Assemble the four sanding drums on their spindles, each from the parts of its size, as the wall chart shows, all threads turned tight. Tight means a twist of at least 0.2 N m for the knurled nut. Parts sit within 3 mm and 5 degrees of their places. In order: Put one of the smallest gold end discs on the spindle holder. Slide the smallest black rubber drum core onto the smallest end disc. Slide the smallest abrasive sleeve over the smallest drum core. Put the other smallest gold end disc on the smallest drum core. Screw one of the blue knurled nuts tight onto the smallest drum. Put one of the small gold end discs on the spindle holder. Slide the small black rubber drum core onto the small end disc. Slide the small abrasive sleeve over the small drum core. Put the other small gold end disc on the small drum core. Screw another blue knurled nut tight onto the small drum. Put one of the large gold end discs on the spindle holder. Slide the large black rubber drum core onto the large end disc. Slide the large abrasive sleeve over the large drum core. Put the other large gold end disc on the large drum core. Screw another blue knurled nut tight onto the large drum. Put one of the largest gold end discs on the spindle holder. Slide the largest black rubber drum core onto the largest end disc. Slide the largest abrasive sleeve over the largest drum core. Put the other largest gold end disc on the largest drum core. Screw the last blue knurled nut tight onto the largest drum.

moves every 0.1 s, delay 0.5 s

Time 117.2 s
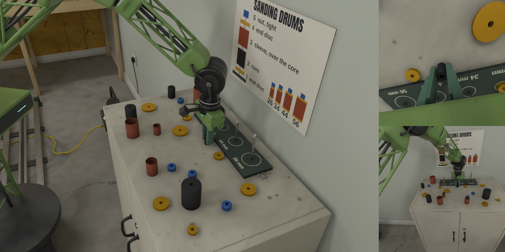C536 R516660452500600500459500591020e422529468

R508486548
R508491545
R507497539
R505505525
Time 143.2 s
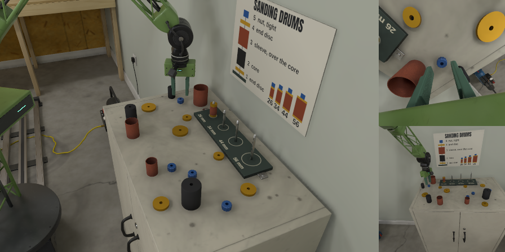C536 R490656515500600500400500505040e408513505

hold
R500500500500500500475
hold
hold
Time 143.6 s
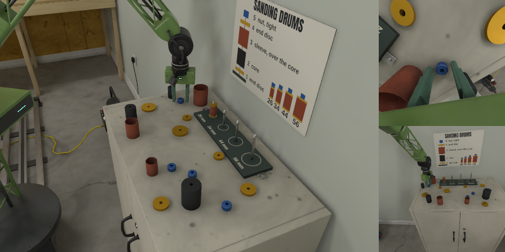C536 R491664516500600500400500505040e412517505

hold
hold
hold
R500490500500498500500
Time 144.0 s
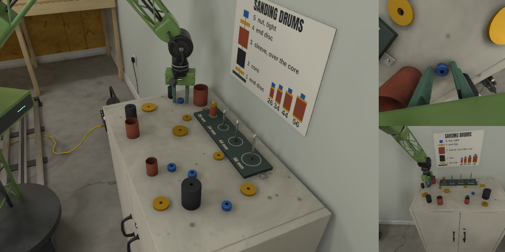C536 R491664516500600500400500505027e412517505

R500479499500495500500
R502467497500490500500
R506462495500486500500
R510462492500484500500
R514466489500483500500
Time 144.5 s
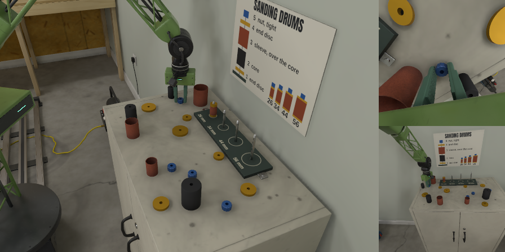C536 R491664516500600500400500504025e411516505

R518475484500483501500
R522482481500483500500
R525490479500483500500
R527496477500483500500
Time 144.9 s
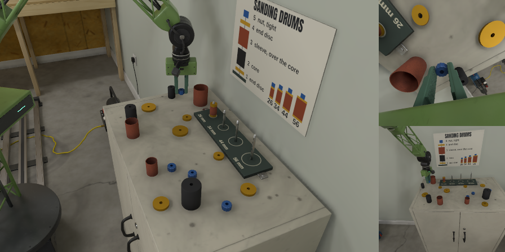C536 R492649514500600500401500487025e405509503

R529501475500483500500
R530503474500484499500
R530506474500485499500
R528509476500488499500
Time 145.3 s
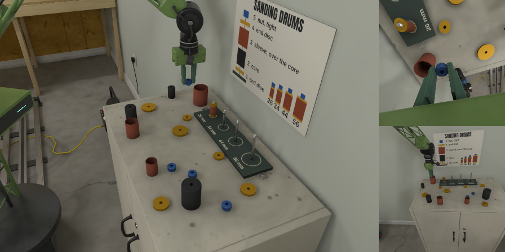C536 R501638507500600500408500461025e407511498

R519513484499493500500
R509514492
R503509498
R501503499
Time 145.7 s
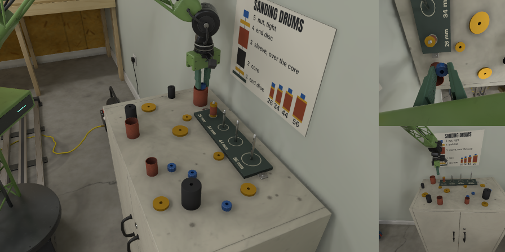C536 R514639496500600500421500439025e415519492

R500501500
hold
hold
hold
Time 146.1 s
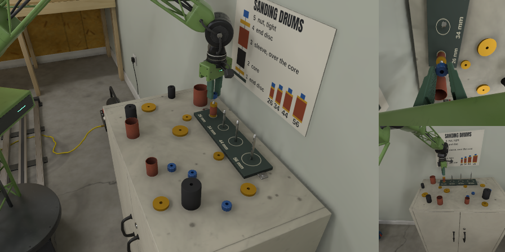C536 R522644490499600500427499432025e421525490

hold
hold
R500501501
R499503501
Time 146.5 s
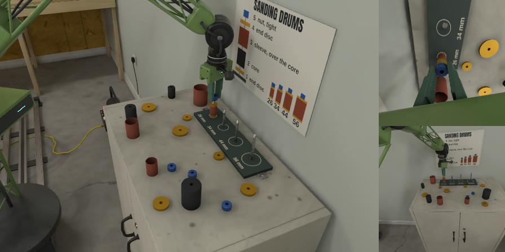C536 R522644490500600500427499432025e421525490

R499505500
R500505500
R500505500
R500504500
hold
R500501500500500500500
hold
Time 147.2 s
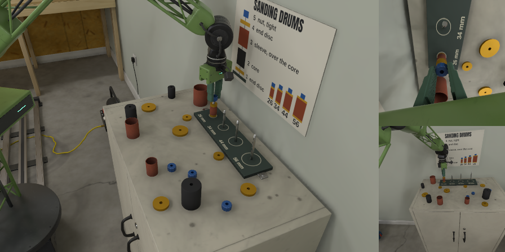C536 R521646490500600500427499432025e421526490

hold
R500501500500517500500
R500501500500534500500
R500501500500539500500
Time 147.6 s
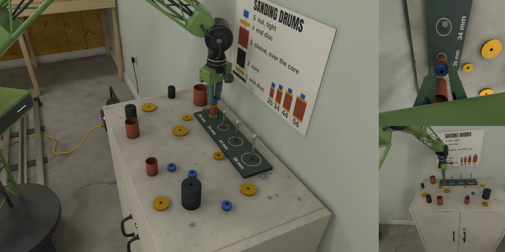C536 R522647490500600500427500432025e421526490

R500501500500540500500
R500501500500540500500
R499501500500540500500
R499501500500540500500
R499501500500540500500
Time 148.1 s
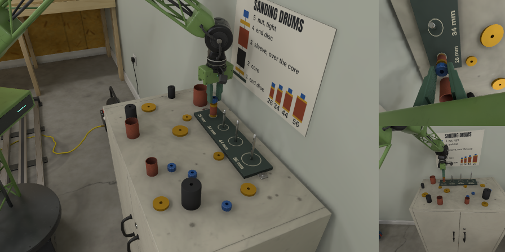C536 R522647490500600500406500467025e421526490

R499501500500540500500
R499501500500539500500
R499501500500539500500
R499501500500540500500
